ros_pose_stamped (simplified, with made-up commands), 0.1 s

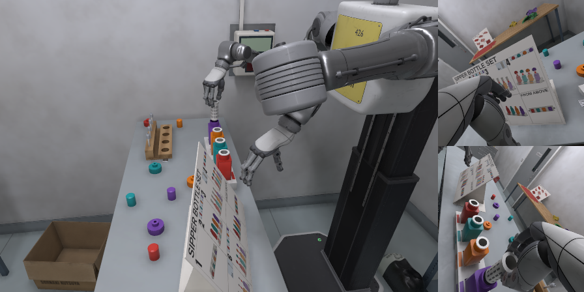R 485 -355 232, 6 1 -100, 71 70 4, 25, tips 15 28 134, 25 71 135, 6 69 135, -12 47 60. L 403 139 207, 0 0 -100, -94 -34 0, 104, tips 9 10 133, 25 -112 135, 6 -113 135, -11 -113 131. Base. Camera 623 790 696, -12 -85 -51, -99 14 1
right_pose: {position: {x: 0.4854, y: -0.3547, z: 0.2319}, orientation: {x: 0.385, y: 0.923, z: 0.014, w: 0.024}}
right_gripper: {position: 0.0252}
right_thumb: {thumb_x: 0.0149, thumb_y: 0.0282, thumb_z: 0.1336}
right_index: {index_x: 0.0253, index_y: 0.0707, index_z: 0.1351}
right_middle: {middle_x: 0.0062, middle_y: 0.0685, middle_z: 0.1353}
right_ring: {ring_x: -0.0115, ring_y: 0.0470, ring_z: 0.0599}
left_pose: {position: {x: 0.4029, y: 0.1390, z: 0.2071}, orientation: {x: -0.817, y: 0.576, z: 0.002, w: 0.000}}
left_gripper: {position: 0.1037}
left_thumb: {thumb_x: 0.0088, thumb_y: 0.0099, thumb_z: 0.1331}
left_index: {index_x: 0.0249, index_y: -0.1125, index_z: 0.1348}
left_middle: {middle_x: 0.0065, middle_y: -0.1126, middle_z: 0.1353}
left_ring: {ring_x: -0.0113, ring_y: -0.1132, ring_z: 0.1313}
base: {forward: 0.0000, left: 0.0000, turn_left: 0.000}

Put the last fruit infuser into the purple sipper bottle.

right_pose: {position: {x: 0.4858, y: -0.3549, z: 0.2254}, orientation: {x: 0.385, y: 0.923, z: 0.014, w: 0.024}}
right_gripper: {position: 0.0104}
right_thumb: {thumb_x: 0.0149, thumb_y: 0.0413, thumb_z: 0.1309}
right_index: {index_x: 0.0243, index_y: 0.0645, index_z: 0.1334}
right_middle: {middle_x: 0.0069, middle_y: 0.0623, middle_z: 0.1333}
right_ring: {ring_x: -0.0116, ring_y: 0.0471, ring_z: 0.0600}
left_pose: {position: {x: 0.4029, y: 0.1389, z: 0.2071}, orientation: {x: -0.817, y: 0.576, z: 0.002, w: 0.000}}
left_middle: {middle_x: 0.0065, middle_y: -0.1125, middle_z: 0.1353}
left_ring: {ring_x: -0.0114, ring_y: -0.1132, ring_z: 0.1313}
base: {forward: 0.0000, left: 0.0001, turn_left: 0.000}
